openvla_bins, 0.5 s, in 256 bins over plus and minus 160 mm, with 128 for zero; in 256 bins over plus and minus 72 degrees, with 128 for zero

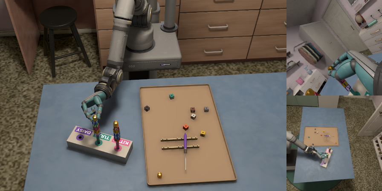R -159 72 1105, 30 71 -64, -95 21 -21, 2, tips 12 29 104, 13 50 106, 6 38 53. Base. Camera 1852, 0 -70 -71

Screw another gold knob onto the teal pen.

129 128 128 128 135 136 0 128 128 128 128 128 128 128 128 128 128 128 128
